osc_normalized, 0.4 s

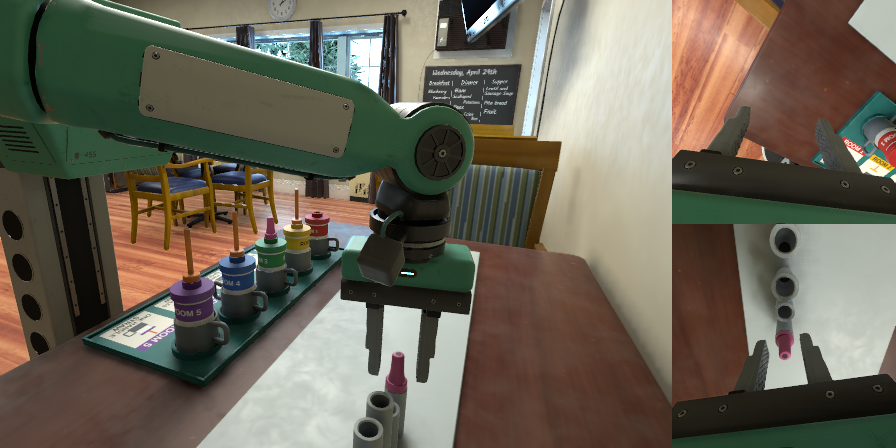R 733 -220 91, 0 1 -100, -98 -18 0, 35. L 418 432 160, 0 0 -100, 38 -93 0, 72. Base. Camera 791 -539 326, -36 89 -28, 93 38 2

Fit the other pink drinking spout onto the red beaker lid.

[0.001, -0.001, -0.034, 0.000, 0.000, 0.000, 0.36, 0.000, 0.000, 0.000, 0.000, 0.000, 0.000, -0.31, 0.000, 0.000, 0.000]
